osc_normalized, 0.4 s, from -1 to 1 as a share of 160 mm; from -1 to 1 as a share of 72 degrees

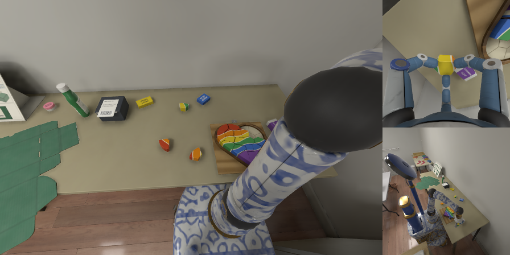R 286 -292 75, 0 0 -100, 84 55 0, 34, tips 0 -26 133, 21 12 133, -22 12 132. Base. Camera 13 146 535, 59 -4 -81, -6 -100 0

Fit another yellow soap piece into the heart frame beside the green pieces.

[0.158, 0.535, -0.010, -0.001, 0.007, -0.596, 0.73, 0.000, 0.012, -0.006, -0.013, -0.013, -0.012, 0.013, -0.007, -0.011, 0.000, 0.000, 0.000]
